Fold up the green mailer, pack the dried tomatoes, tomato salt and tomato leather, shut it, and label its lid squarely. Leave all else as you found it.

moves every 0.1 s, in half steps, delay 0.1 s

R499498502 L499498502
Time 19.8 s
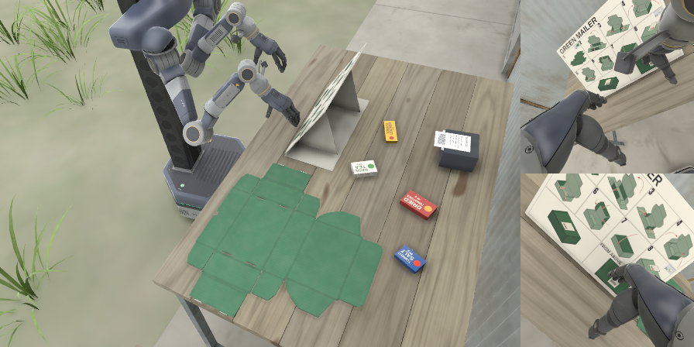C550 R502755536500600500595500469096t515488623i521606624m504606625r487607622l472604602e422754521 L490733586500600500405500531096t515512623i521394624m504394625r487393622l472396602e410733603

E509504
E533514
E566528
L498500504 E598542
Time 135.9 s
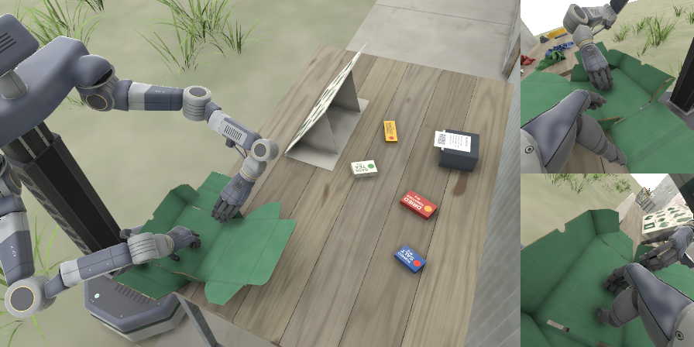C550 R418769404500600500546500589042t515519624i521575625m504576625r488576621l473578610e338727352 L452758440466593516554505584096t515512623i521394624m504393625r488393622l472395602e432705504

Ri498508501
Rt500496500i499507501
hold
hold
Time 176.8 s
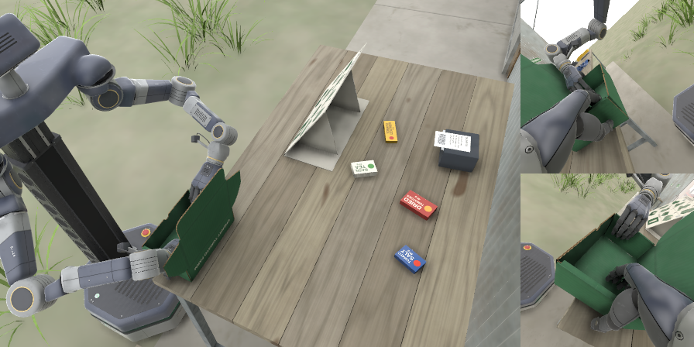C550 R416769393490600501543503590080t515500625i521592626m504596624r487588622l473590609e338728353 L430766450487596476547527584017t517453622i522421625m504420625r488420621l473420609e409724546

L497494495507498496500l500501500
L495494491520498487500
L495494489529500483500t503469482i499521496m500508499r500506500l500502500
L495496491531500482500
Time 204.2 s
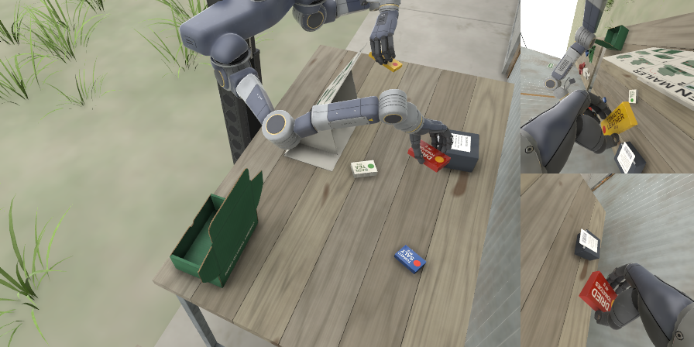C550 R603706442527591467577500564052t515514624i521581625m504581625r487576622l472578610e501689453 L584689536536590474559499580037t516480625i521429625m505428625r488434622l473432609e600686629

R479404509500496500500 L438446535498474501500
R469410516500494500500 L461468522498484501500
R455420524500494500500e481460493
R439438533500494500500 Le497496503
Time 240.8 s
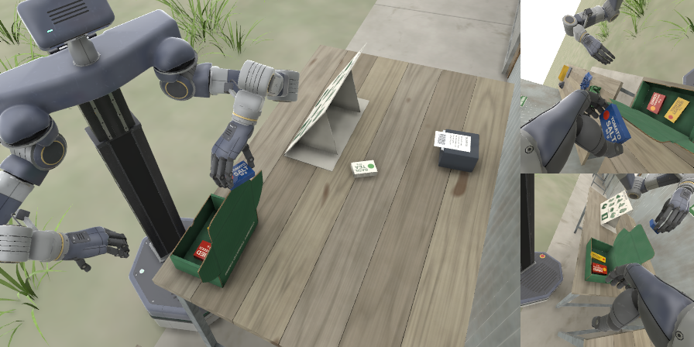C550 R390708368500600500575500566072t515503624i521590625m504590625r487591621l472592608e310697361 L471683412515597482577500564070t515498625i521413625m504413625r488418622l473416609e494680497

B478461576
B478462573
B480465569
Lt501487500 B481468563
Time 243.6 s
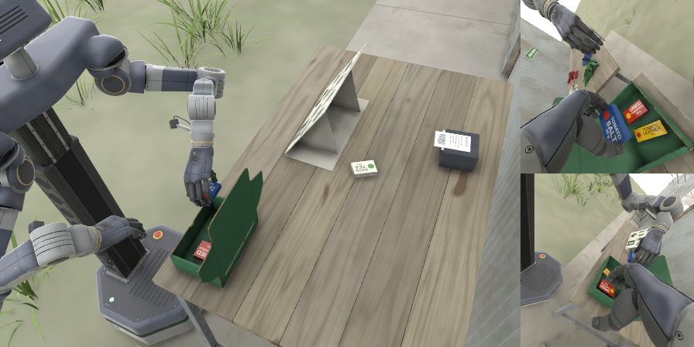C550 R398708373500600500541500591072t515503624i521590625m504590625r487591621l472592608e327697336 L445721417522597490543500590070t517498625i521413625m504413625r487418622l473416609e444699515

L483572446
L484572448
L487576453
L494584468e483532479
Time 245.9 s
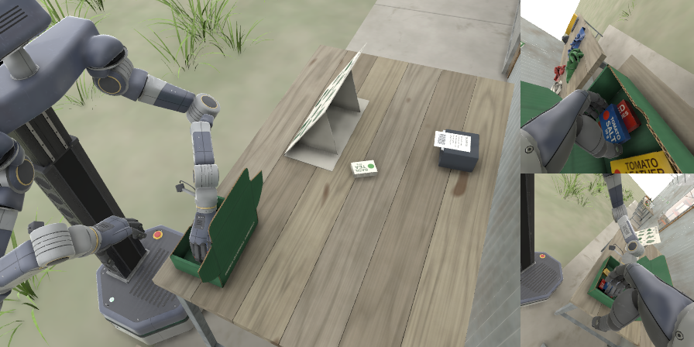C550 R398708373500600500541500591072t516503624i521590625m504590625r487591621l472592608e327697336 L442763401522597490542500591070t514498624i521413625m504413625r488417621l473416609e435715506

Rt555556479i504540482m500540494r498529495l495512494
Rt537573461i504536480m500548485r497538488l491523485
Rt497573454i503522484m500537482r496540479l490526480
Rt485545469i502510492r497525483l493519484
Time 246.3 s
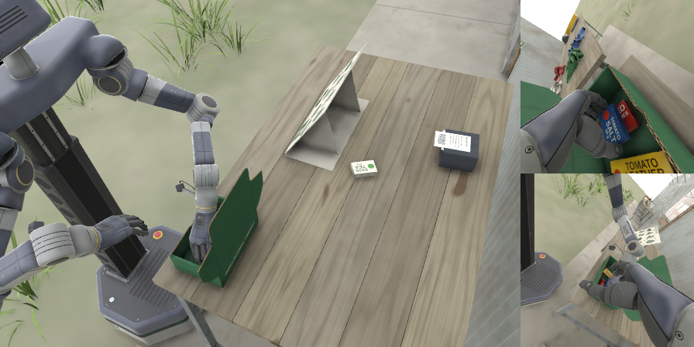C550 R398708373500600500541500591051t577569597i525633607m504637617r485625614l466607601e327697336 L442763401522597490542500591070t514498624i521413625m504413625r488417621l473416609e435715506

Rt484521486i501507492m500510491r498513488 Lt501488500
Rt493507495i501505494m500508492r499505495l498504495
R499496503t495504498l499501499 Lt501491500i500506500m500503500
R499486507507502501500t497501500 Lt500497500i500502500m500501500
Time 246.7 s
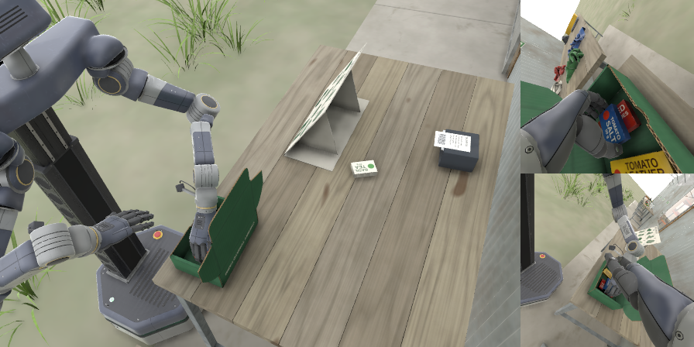C550 R398708373500600500541500591029t558603574i527642598m504652604r482645598l461619590e327697336 L442763401522597490542500591070t515498624i521413625m504413625r488417621l473416609e435715506

R500476513514504502500t498500501r500501498l499503497 Lt500501500i500499500m500499500r500499500l500499500
R499472516517506503500t500499501 Lt500502500i500498500m500498500r500497500l500497500
R499470516520506504500t500501500l499502497 Lt500503500i500497500m500497500r500496500l501499500
R499470516520506504500r500501498l500502497 Lt500504500i500496500m500496500r500495500l500496500
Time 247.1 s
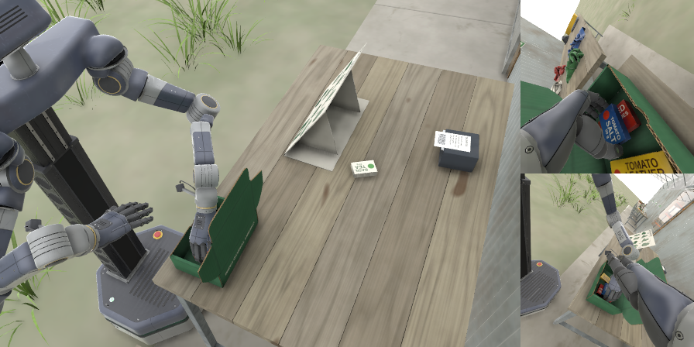C550 R398702376499599513545489589030t556604575i527643597m504654602r482644599l460621588e328697336 L442763401522597490542500591075t515501624i521411625m504410625r488415621l473413609e435715506

R501472515517506503500 L498494501t500508500i500489500m500489500r500483500l499486495
R505472515517506503500t499500500 L498464501t500505500r500484500
R512474516519506502500t498501500 L499430503r500489500
R522478518519506502500t499501500r500503497 L501414506r500498500
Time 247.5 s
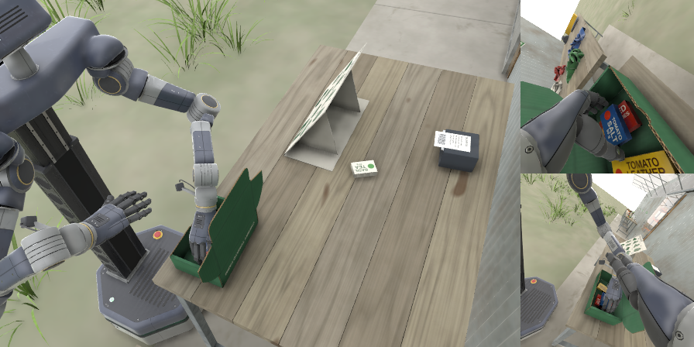C550 R399697379497597525548480585030t557603574i527643597m504654602r483642601l461621588e330698337 L442758401522597490542500591092t515507624i521400625m504400625r488399622l473403606e437713506

R532484516517506503500t499501500e525494497 L501416517499496503500e524466509
R542492513512504503500r500503496 L506438546498488510500e509480538
R548500513510502502500t501499500r500502497 L512460576499482516500
R553504513507502501500r500500499 L513478593500478518500
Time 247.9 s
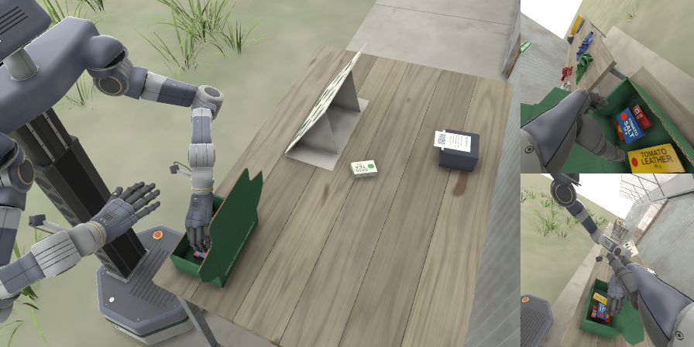C550 R407694382496593536552471580029t556604574i527643597m504654602r483645597l461621588e336697336 L443743408518598490536502593092t515507624i521400625m504399625r488399622l473403606e439709514

R552506511504502500500t499500500r500499501l499502497 L513488598500478518500
R551508509504502500500t499500500r500499501 L515490597499476521500e457518578
R552508507504502500500 L514490595499476521500e454514575
R552508507504502500500 L514490595500476520500e450512568
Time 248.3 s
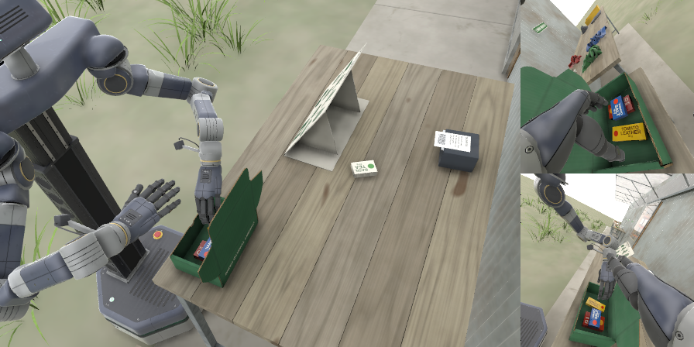C550 R419696385495591541553468578030t555604574i527643597m504654602r483645597l461621588e345697337 L446740429505599491518508598092t515507624i521400625m504399625r488399622l473403606e429713532

R550506507506502499500 L515488592500476520500e449510560
R550506507506502499500 L515488592499476521500e450508553
R552508507505504502500 L515488592499476521500e450504548
R553508508505502502500 L515486592500476520500
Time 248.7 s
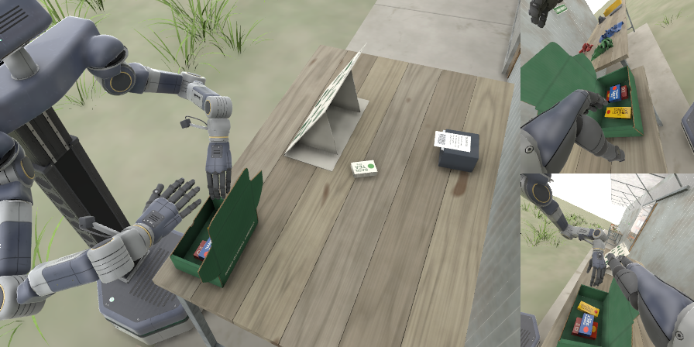C550 R431697386495589545555464576030t555604574i527643597m504654602r483645597l461621588e354696339 L449737450492599490499510599092t515507624i521400625m504399625r488399622l473403606e416716545

R550508507504502500500 L516486590500478520500
R550508507504502500500 L518488589500478520500
R550506507506502499500 L517486587500476520500e466492531
R550506507506502499500 L515486573499474521500e473488526
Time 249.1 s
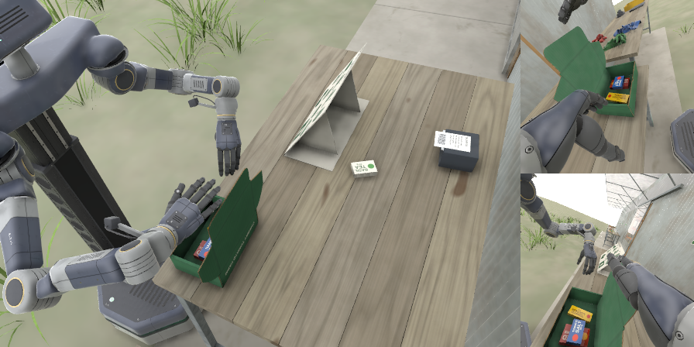C550 R443699388495587549556462574030t555604574i527643597m504654602r483645597l461621588e364694343 L452734470479597487479509597092t515507624i521400625m504399625r488399622l473403606e406715552

R552506507504502500500 L514486553499474521500
R552506507504502500500 L512488530500472522500
R545512505504502500500 L510490511500472522500
R520530506e512506512 L508492498500472522500
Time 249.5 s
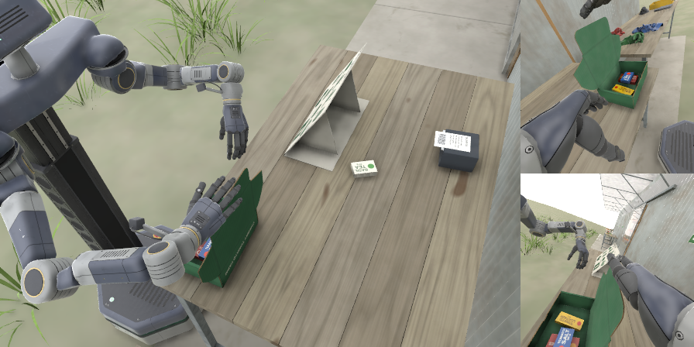C550 R455701389495585553557459571030t555604574i527643597m504654602r483645597l461621588e373692348 L455731480467592480458505591092t515507624i521400625m504399625r488399622l473403606e403714555

R490546507501502497500e484526499 L509492491500472522500
R468540511499502494500e463540493 L508490485500474522500
R455524517496500491500e455538490 L508490481500474522500
R450514521493500486500e450534488 L509490478499472521500
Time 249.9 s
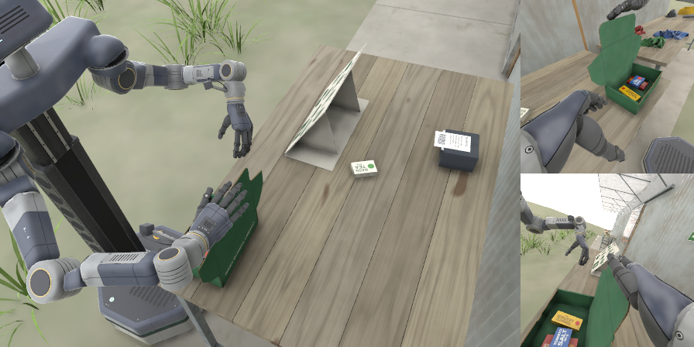C550 R452709392498585552557458571030t555604574i527643597m504654602r483645597l461621588e366699347 L457730477456585471440496580092t515507624i521400625m504399625r488399622l473403606e406714554

R452514520491500482500 L511492477499472521500
R456522519489500476500m501499501 L512492474499472521500
R463530515486500471500 L512492474500472522500
R468536513485500469500m501498502 L514490473498472523500
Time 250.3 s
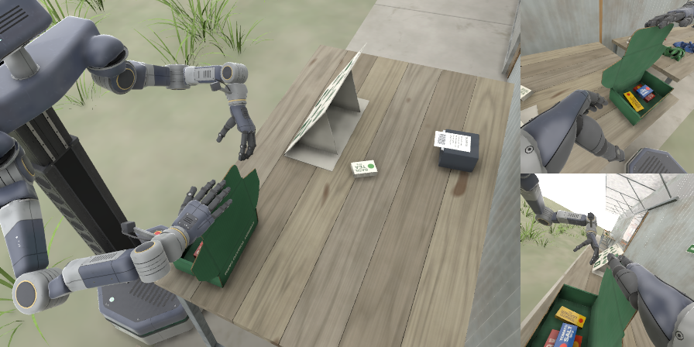C550 R444714396512588546550455574030t555604574i527643597m504654601r483645597l460621588e354709346 L460728471450577460426485565092t515507624i521400625m504399625r488399622l473403606e408713553

R474542510485498469500 L517490474497472521500e520492495
R485548505485498469500 L519490475499472521500
R497558499486500471500m501499501 L521492475500472522500
R506562495487500473500e467540529 L524494471500472522500
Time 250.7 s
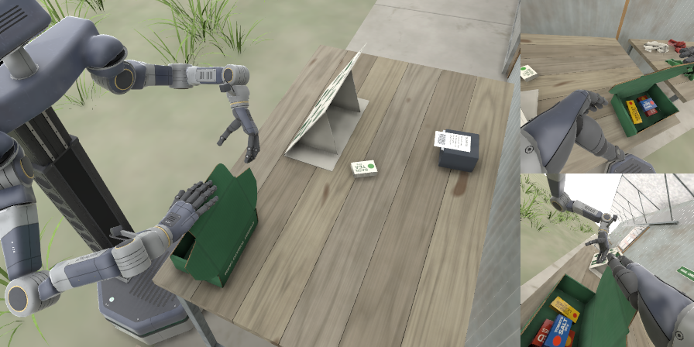C550 R439720398535587535538452579030t555604574i527643597m503653601r483645597l460621588e344719351 L463725466448567448417473549092t515507624i521400625m504399625r488399622l473403606e413711551

R511556495486498471500 L526494470498472523500
R511546495485498469500m503498503 L524490475498472523500
R512540492486498471500m503498503 L523490478499472521500
R516536492485498472500m503497504 L523490478499472521500
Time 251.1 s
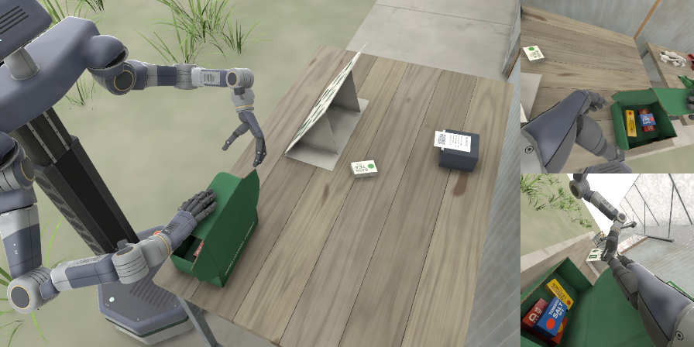C550 R443730396555579527527453584031t555604574i527643597m503656599r483645597l460621588e338727358 L470723459449557436415458531092t515507624i521400625m504399625r488399622l473403606e417710549

R520536491484500470500m504496505 L525492477500472522500
R524534486484500470500m504495506 L529494477500472522500e524484491
R528530485484500470500 L529494477497472521500
R534530484485500474500m503494507 L529494477497472521500
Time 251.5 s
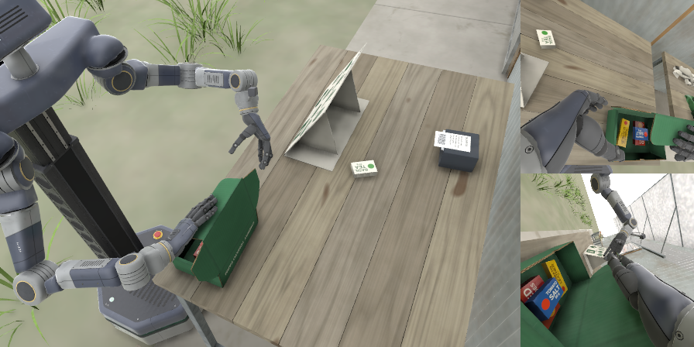C550 R448736394572567519516457589031t555604574i527643597m504656599r483646596l460621587e336732365 L476721454455549425418444513092t515507624i521400625m504399625r488399622l473403606e423707546

R538530482486500480500e518500500 L528494480499472521500
R524522486m503495506r500499502l501501499 L516496488500484513500
R510512493m502495505l501501498
R501506497498502501500r500499501 L498498501
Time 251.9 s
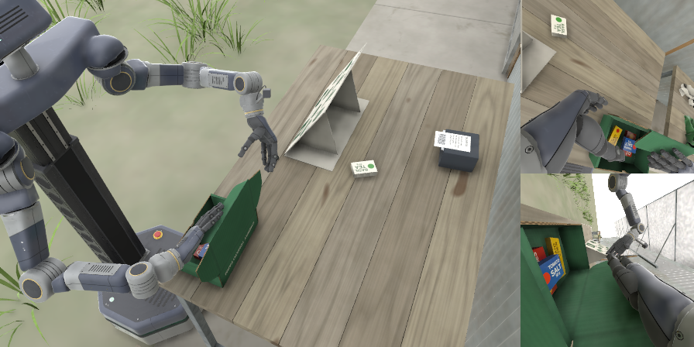C550 R454740391580558516510461592029t555604574i527643597m506653603r482646597l460623585e339732365 L481721450461542418425434502092t515507624i521400625m504399625r488399622l473403606e426706544

R499504498m501497503r500500499
Rm501497503r501500500
Rm501498502
Rm500498502r500500501l500501497
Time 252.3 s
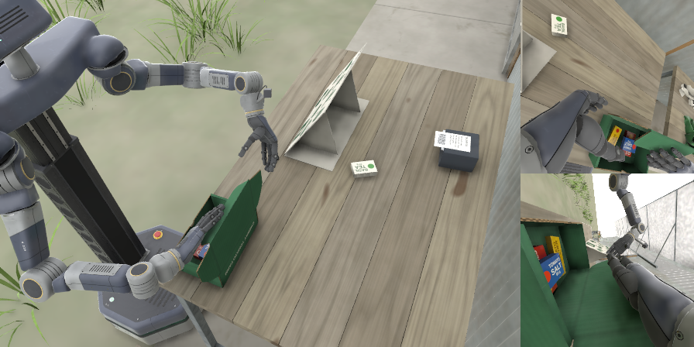C550 R454740391580558515510461592029t555604574i527643597m506652603r483645597l460622586e338733366 L481720450461542418425434502092t515507624i521400625m504399625r488399622l473403606e426706544

Rl500501497
Rm500498502r500500499l500502496 L498500496
Rr500501498l500503495
Rm501499502r500499500l500503494
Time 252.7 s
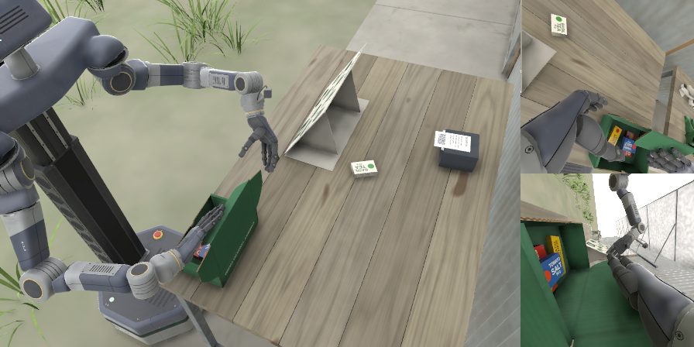C550 R454740391580558515511461592029t555604574i527643597m505652603r482645598l460623586e338733366 L481721450461543418425434502092t515507624i521400625m504399625r488399622l473403606e426706544

Rr500501499l499503496
Rl499501498
Rm500499501r500501498 L499498498500498500500
Rm500499500r500501498 L510496493500488509500
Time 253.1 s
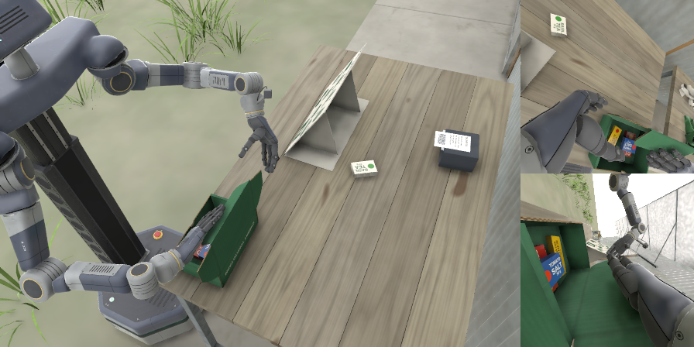C550 R454740391580558515511461592030t555604574i527643597m505653603r482645597l460624584e339733366 L481721450461543418425434502092t515507624i521400625m504399625r488399622l473403606e426706544

R496502500m500499501r500500499 L523496487499478516500
R460504504508506507500r501501498l500500499 L519498489499484512500
R420504509517514516500m500498502r501501497l500499500 L506498495500494504500
R405500510522518518500m500499500r501501497e425536580
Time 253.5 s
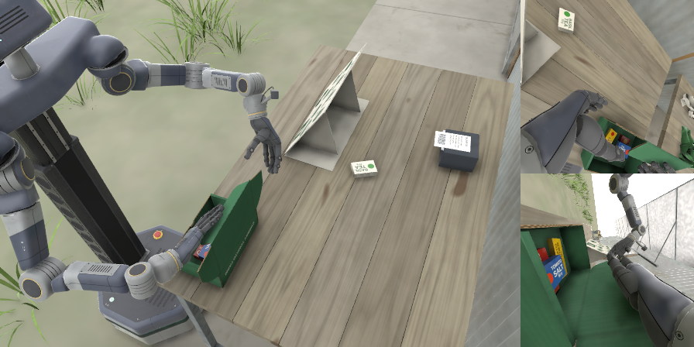C550 R449741391578560515515458589029t555604574i527643597m505653603r482645598l460622587e331737372 L486720447467539414431428494092t515507624i521400625m504399625r488399622l473403606e428705542

R408500506524518518500m500501499r501501497l501500500e438532593
R428502492525518519500m500502498r500503495l500503496e461524587
R446504475524518522500r499503496
R453506467524518522500r499502497
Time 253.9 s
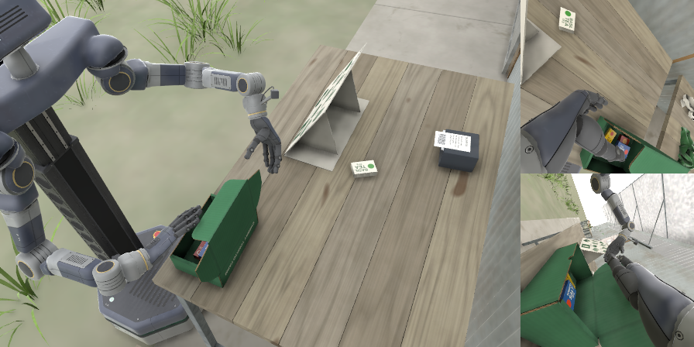C550 R431741391572567516533446577030t555604574i527643597m505653602r483644599l461620588e321742391 L485720448467539414431428494092t515507624i521400625m504399625r488399622l473403606e428705542

R456504463525518519500
R456502463524518518500r500501498l499502497 L496498500
R457502465523518520500r500503497e516506539
R460500466523518520500e518504529
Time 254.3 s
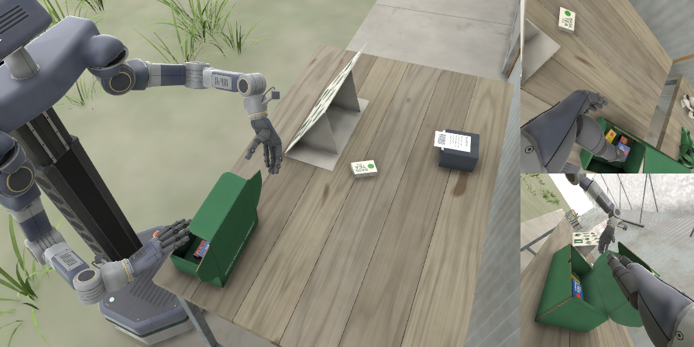C550 R421742383564574519551440561030t555604574i527643597m505653602r482643600l461621588e324744402 L485720447467539414431428494092t515507624i521400625m504399625r488399622l473403606e428705542

R463498469524518518500r500503496e513502518
R469498472524518518500e510500513
R474496477523518520500r500499500e508500507
R481494483522518518500r500499501e506500504
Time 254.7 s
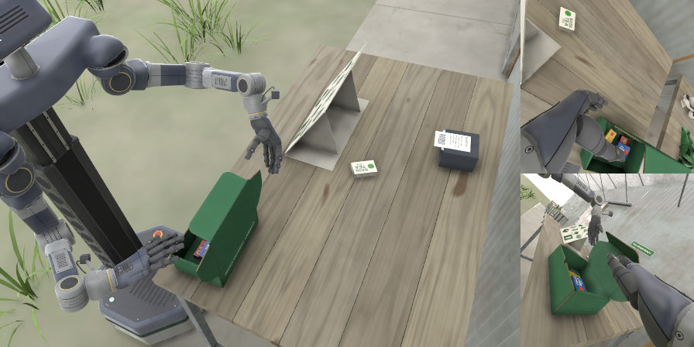C550 R414742376556579525567439541030t555604574i527643597m505653602r482646596l460621588e327744407 L485720447467539414431428494092t515507624i521400625m504399625r488399622l473403606e428705542

R485494487524518518500e504500503
R489492490524518518500e502500499
R489490492522518518500
R492490493522518518500
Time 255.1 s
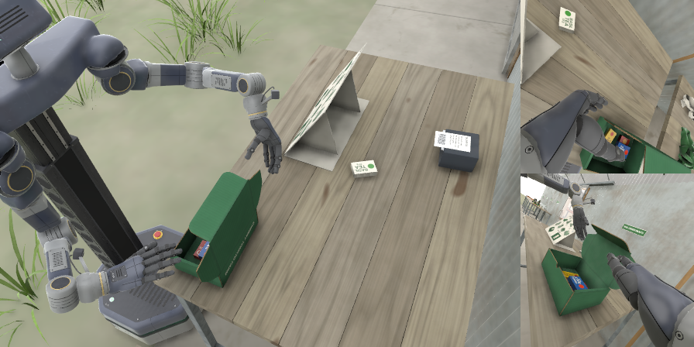C550 R411741374549581532580444520030t555604574i527643597m505653602r482645597l460621588e327744407 L485720447467539414431428494092t515507624i521400625m504399625r488399622l473403606e428705542

R496490495524518518500
R500488496524518518500
R500486496524518518500
R500486496524518518500
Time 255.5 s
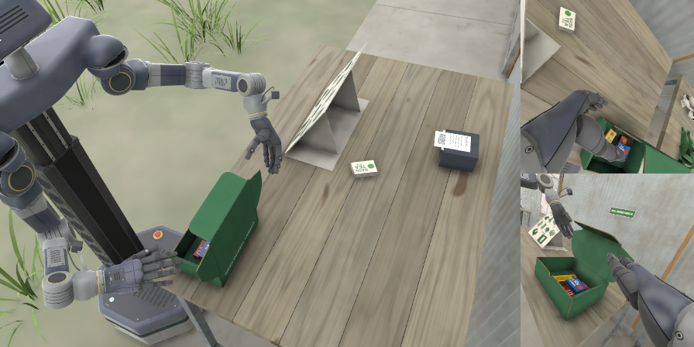C550 R410739373542581541589454499030t555604574i527643597m505653602r482645597l460621588e326744405 L485720447467539414431428494092t515507624i521400625m504399625r488399622l473403606e428705542

R502486495524518518500
R505484496522518518500
R505484496522518518500
R504484494524518518500
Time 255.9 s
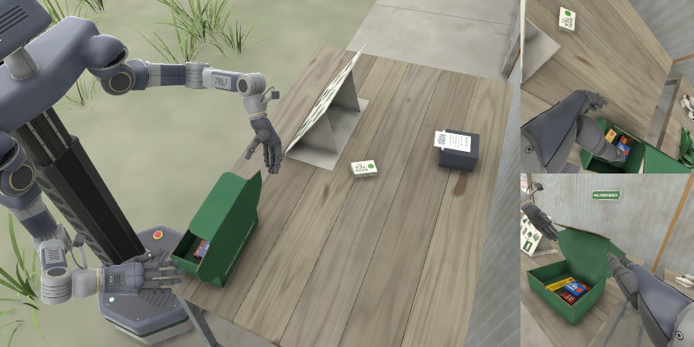C550 R411735372537578550593471477030t555604574i527643597m505653602r482645597l460621588e325744399 L485720447467539414431428494092t515507624i521400625m504399625r488399622l473403606e428705542

R506482493524518518500
R510482493524518518500
R512482492523520516500
R514482493524520518500
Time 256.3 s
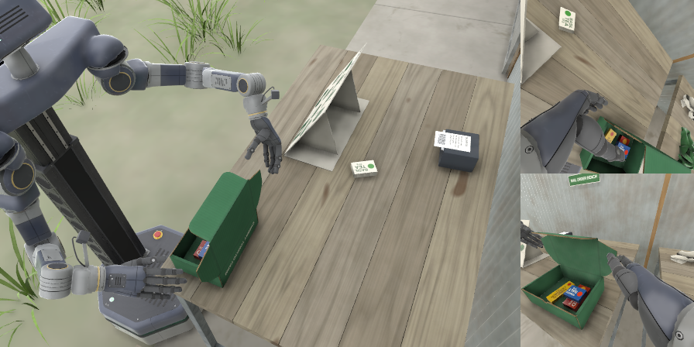C550 R413732371534574558592487462030t555604574i527643597m505653602r482645597l460621588e323742390 L485720447467539414431428494092t515507624i521400625m504399625r488399622l473403606e428705542

R517484494524518518500
R520484495524518518500
R522484496524518518500
R527484496524518518500
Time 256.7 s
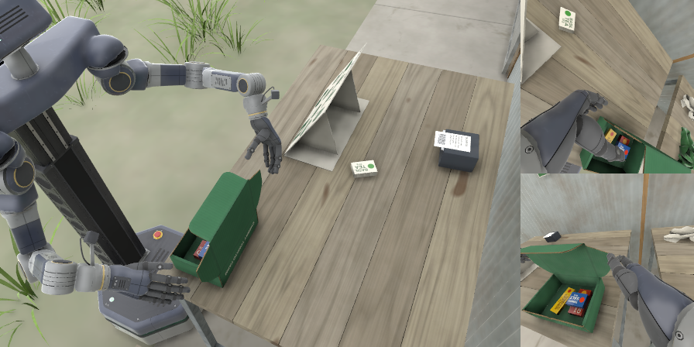C550 R418728370533567566586508449030t555604574i527643597m505653602r482645597l460621588e325739379 L485720447467539414431428494092t515507624i521400625m504399625r488399622l473403606e428705542

R531486494524520518500e515478447
R533488495524520518500
R535488499524518518500
R539488499524518518500
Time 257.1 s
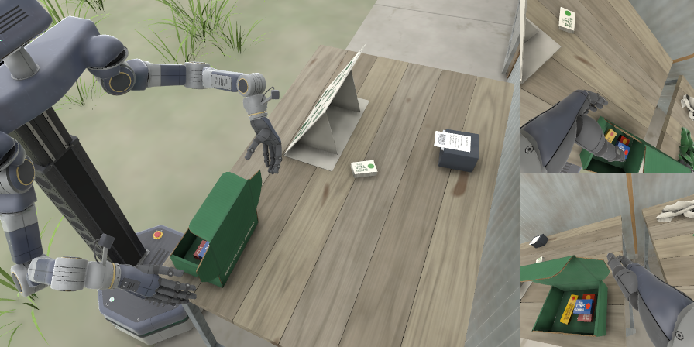C550 R425725369534559573575529441030t555604574i527643597m505653602r482645597l460621588e329734368 L485720447467539414431428494092t515507624i521400625m504399625r488399622l473403606e428705542

R541488498524518518500
R542488496522518518500
R544488495521520517500l500499500
R544490495523520516500
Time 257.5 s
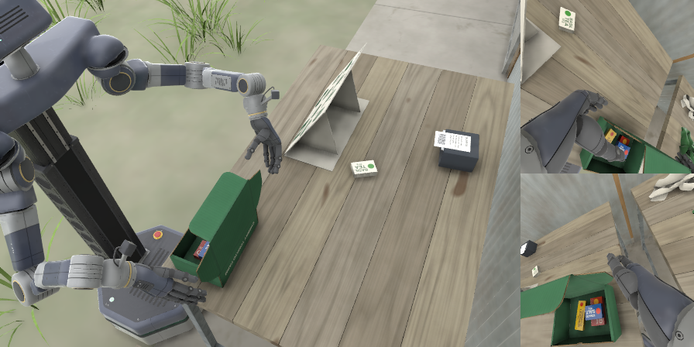C550 R435722369537551578561550439030t555604574i527643597m505653602r482645597l460621587e338728360 L485720447467539414431428494092t515507624i521400625m504399625r488399622l473403606e428705542

R544490495524518518500
R544492495524518518500l499504495
R543492493521518517500e539470479
R526494494514512511500
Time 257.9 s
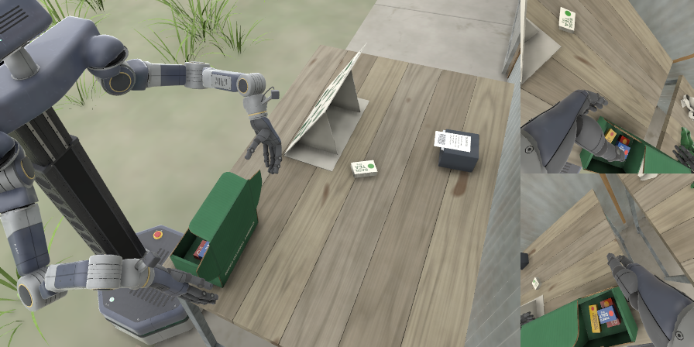C550 R446720368542541581545568442030t555604574i527643597m505653602r482645597l460620589e348722355 L485720447467539414431428494092t515507624i521400625m504399625r488399622l473403606e428705542

hold
Rl500502497
hold
hold
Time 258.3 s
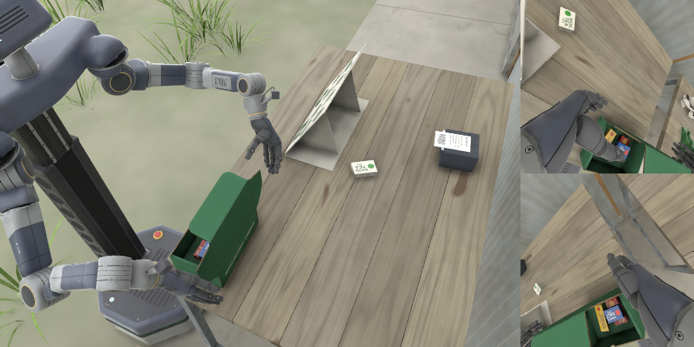C550 R448719367543539581540572444030t555604574i527643597m505653602r482645597l460621588e349721354 L485720447467539414431428494092t515507624i521400625m504399625r488399622l473403606e428705542

hold
Lt504498501i500498499
Lt528482502i501491497m500492500r500497499
Lt553453491i503473487m500480497r499486496l498494497
Lt554427471i504465478m500464489r497473490l494486492
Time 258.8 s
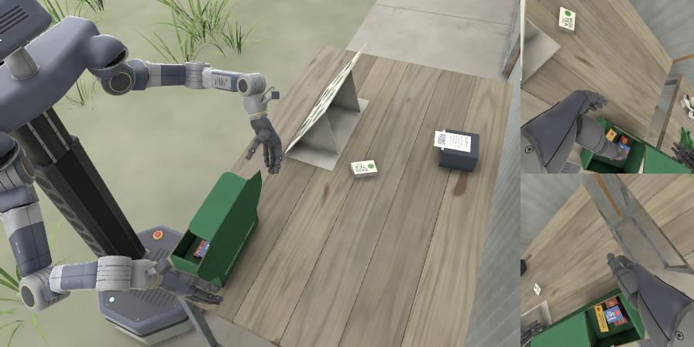C550 R448719367543539581540572443030t555604574i527643597m505653602r482645597l461620588e349721354 L485720447467539414431428494085t545489625i522388621m504390625r487394621l472402606e428705542

Lt523416455i504469476m501459479r496466482l490481487
Lt491434460m501475486r496473481l490480482
Lm500488490l493486485
Lt485486493m500494494r499493493l497494492
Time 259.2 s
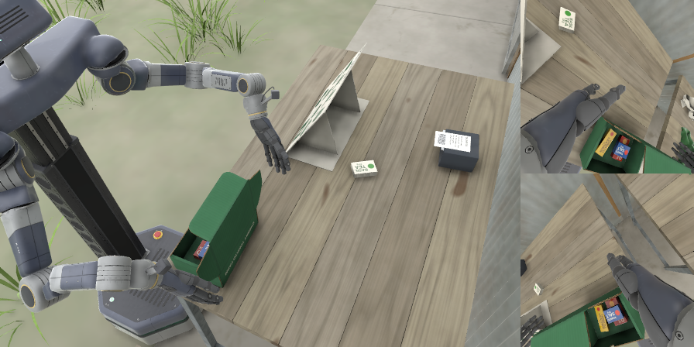C550 R448719367543539581540572443030t555604574i527643597m505653602r482645597l461620588e349721354 L485720447467539414431428494036t569406579i526358598m505352608r483360602l462382591e428705542

Lt491494498m500495495
R498500510 L490498489l499498497
R496500533 L474498468t497498498
R493500545 L461500450t499499499e509500487
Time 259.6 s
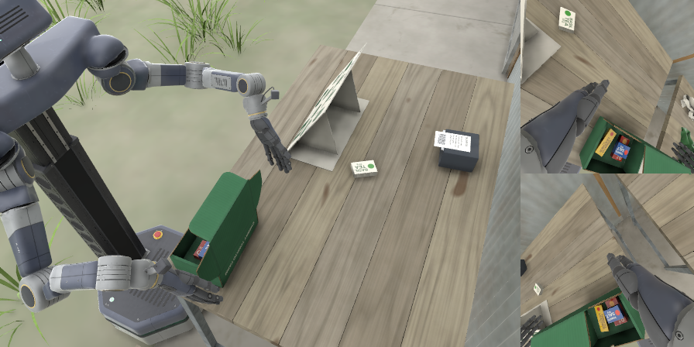C550 R448720370543540581540572443030t555604574i527643597m505653602r482645597l461621588e349722355 L483720444467539414431428494030t556397575i526357597m504347602r482355598l461380589e429705541

R488500541 L459500446e513498485
R488500530499500498500 L460498453e512500483
R488500526 L461498463
R487498524501500497500 L464498475
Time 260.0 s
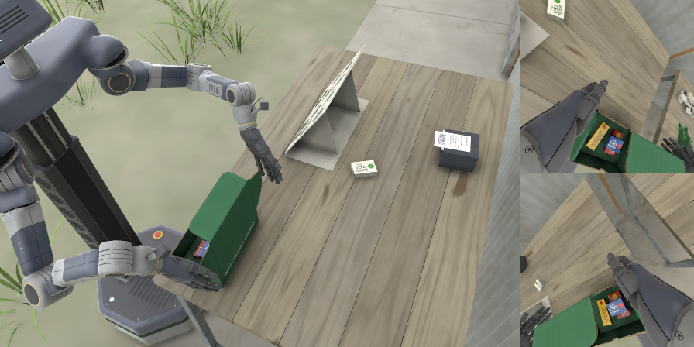C550 R446720377544539581541571443030t555604574i527643597m505653602r482645597l461621588e347725358 L475720435467539414431428494029t556396574i526357597m504347602r482355598l461380589e430705538

R483500526501502497500 L469500486499500498500
R481502529498506496500r500499501 L468500493
R480502532498510496500 L463500497496496497500
R483500535500512496500 L457502494496492497500
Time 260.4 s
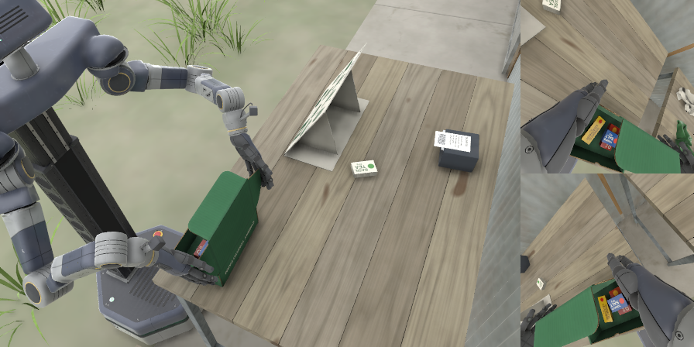C550 R443720382547539579540570441030t555604574i527643597m505653602r483647595l461621588e344729362 L469720432468540414430429493029t556396574i526357597m504347602r482353595l461380589e428708539

R488502539500512496500 L455502488496488497500
R494502543502516495500e491518524 L453502480496486497500r501503504e488516499
R500502542502520495500r501496505 L456502472494482496500r501504505e493516490
R507500539500522496500r501496505 L464500466494476496500r501504505
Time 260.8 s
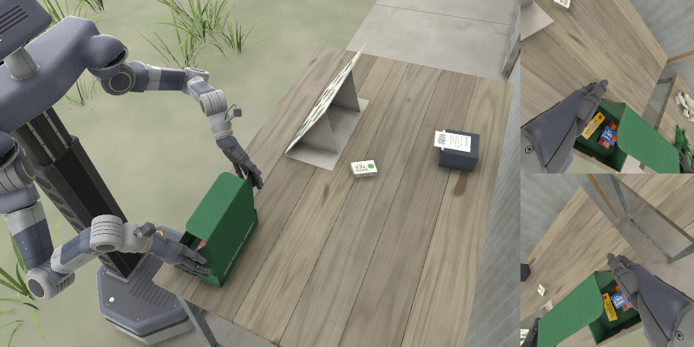C550 R441720389558539572534568436030t555604574i527643597m505654602r482646595l461621588e342733368 L461721430479539410429431486030t556396574i526357597m505346601r481352593l461380589e425711539

R516500534501526497500r501496505 L474500459496472497500r502504506
R521502530501530497500 L482500458497468499500r502505506
R521502530501530497500 L486500456497464499500r502505507
R516500525501524497500t498501501r500496505 L490498465496470497500r501506506
